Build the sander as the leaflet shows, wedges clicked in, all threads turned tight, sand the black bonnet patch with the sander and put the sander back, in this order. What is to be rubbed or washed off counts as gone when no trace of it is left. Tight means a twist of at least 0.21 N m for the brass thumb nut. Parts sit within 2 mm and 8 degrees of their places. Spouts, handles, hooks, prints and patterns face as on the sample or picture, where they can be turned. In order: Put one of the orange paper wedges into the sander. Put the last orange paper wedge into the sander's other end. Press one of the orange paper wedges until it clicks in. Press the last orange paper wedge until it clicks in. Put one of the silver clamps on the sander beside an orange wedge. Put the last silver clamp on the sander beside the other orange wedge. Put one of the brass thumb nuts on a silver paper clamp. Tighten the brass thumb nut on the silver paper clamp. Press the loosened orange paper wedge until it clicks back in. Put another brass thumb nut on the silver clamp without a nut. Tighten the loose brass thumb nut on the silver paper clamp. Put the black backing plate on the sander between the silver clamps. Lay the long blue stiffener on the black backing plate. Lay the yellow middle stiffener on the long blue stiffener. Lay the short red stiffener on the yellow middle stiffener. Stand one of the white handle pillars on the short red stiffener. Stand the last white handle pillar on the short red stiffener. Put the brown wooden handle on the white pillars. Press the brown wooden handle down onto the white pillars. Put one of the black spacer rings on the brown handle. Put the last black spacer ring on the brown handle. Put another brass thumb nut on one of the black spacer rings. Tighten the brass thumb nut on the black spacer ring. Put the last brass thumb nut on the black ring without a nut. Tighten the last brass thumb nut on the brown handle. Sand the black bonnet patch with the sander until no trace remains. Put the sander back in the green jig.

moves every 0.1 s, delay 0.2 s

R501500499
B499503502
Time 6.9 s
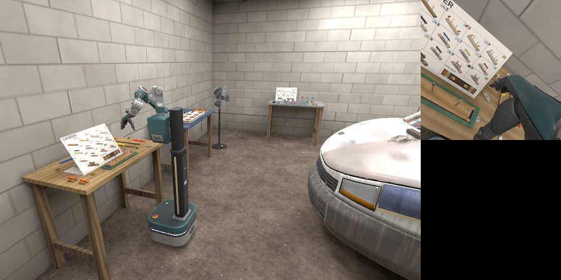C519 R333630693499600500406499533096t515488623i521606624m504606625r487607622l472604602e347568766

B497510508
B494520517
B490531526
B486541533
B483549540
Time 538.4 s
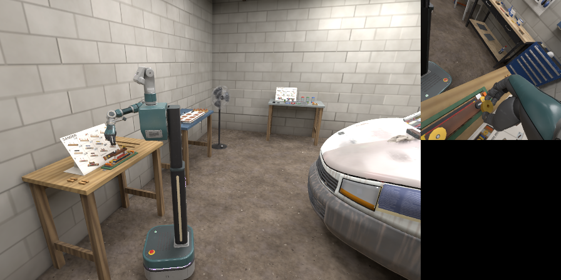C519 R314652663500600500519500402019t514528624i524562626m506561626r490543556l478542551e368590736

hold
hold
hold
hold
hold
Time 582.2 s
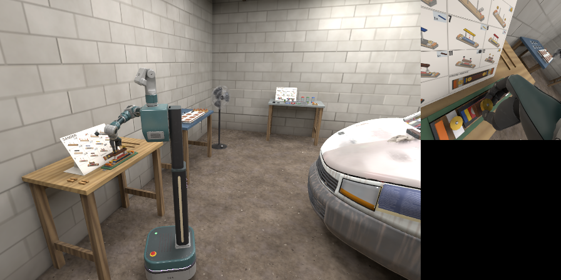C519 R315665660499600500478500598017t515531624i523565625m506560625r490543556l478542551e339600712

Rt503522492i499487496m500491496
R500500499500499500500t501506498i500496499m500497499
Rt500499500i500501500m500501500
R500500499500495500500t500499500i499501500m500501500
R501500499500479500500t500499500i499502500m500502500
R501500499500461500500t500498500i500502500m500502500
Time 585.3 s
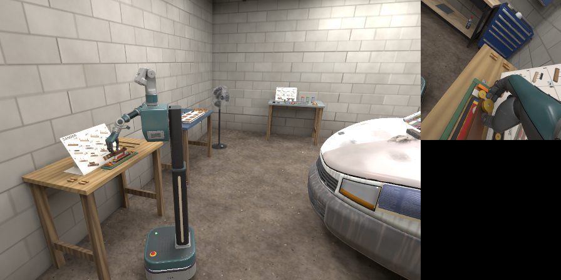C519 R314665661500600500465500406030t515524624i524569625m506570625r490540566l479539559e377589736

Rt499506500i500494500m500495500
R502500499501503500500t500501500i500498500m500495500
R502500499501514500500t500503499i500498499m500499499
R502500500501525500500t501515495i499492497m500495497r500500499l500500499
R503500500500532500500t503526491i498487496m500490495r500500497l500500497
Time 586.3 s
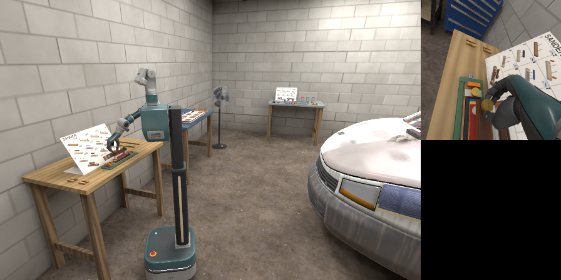C519 R314665661500600500423500436017t513531624i524564625m506562625r490540563l479539556e381589738

R502500498501546500500i497483494l500500498
R502499498500541500500r500501497l500500498
R501499498501531501500
R501499498501524500500t511531486m499485493r500501498l500501498
R502499498501521500500
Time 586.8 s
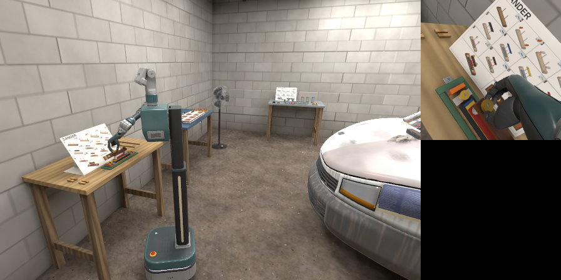C519 R314665661500600499400500499017t511531624i524564625m506562625r490541559l479540553e371592734

R502499498501521499500
R501499498501520499500r499501499l500501500
R501499498501521499500
R502499499500520500500
R501499499500515500500t512531487r500501499
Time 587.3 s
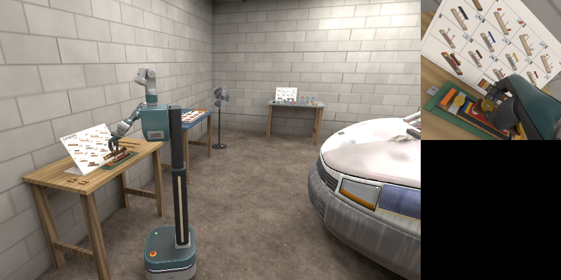C519 R314665660500600500407500536017t512531624i524564625m506562625r490542557l478541551e360597729

hold
R501499498501503499500
hold
Rt513531486
R502499499500502500500
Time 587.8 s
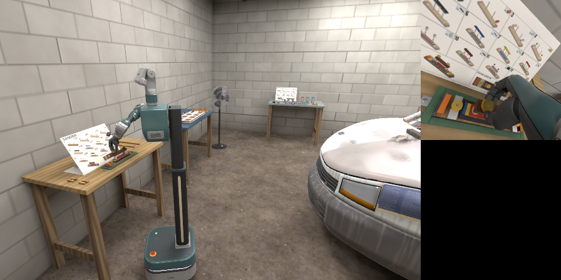C519 R314665660499600500416500554017t512531624i524564625m506562625r490543556l478542551e355599725

R502499499500507500500
R501499498500512500500
R501499498500515499500e488502491
R501499498500514499500
R501499498501509500500t513531486
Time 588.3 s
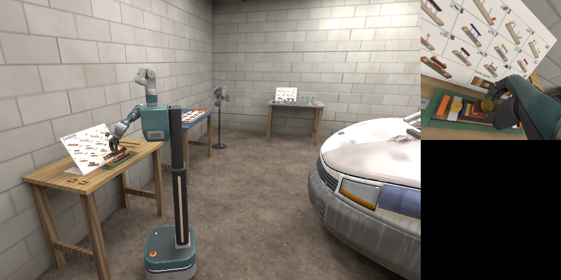C519 R315665660499600500420500561017t513531624i524564625m506562625r490543556l478542551e352600724

hold
R501499499500501500500
hold
Rt514532486i497482493
Rt513528489i497484494m500486494
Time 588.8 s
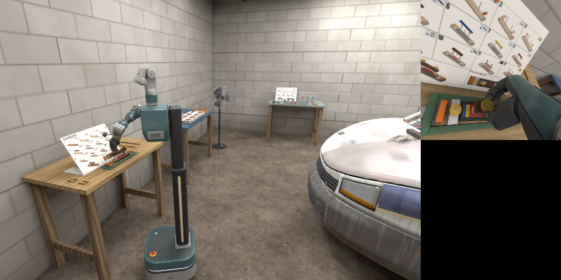C519 R315665660500600500428500570017t513531624i524564625m506562625r490543556l478542551e349601721

Rt506513496i499493498m500494498
Rt499500500i500501500m499500500
Rt500499500m499501500
Rt501499500i500502500m500501500
Rt502498500i500502500m500502500
Rt501497500i500504500m500503500
Rt502492500i500506500m500508499r500498504l501498503
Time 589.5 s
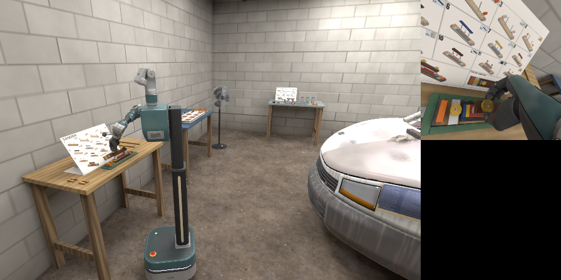C519 R314665660500600500429500570022t512529624i524566625m506565626r490543556l478542551e349601721

Rt502494500i500504500m501506500r500499504l500499503
Rt502497500i500501500m501503500r500498507l500498505
Rl500499503
Rr500500503
Rr500500502l500500502
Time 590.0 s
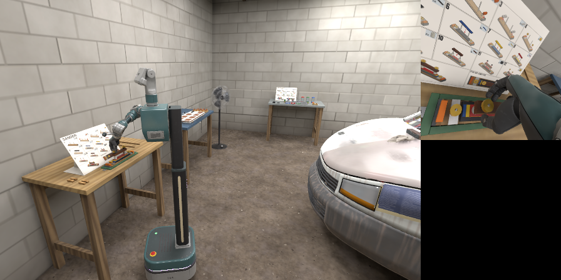C519 R314665660500600500429500570035t514522624i524572625m506572625r490541562l478540556e349601721

Rr500500502
Rr500500502
R501492499l501500501
R501481499r500500501l501500501
R501474499
R501474499l500499501
R502482499
